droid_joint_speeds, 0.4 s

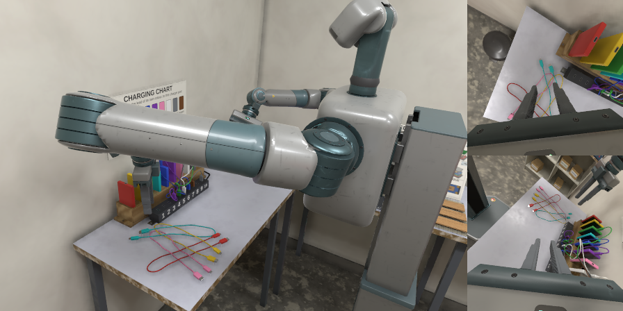R joints 66 65 -69 118 -75 61 -72, 519 -213 220, 5 64 -77, 89 33 33, 26. L joints 102 35 -120 104 -85 60 -79, 604 170 143, 3 -9 -100, 58 -81 9, 42. Torso joints 765. Base. Camera -48 805 733, 44 -80 -41, -86 -50 6

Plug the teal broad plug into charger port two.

[0.30, -0.21, -0.08, 0.28, -0.43, 0.40, -0.64, 0.79, -0.27, -0.28, -0.02, -0.56, 0.05, 0.02, 0.18, 0.67, 0.000, 0.000, 0.000, 0.000]
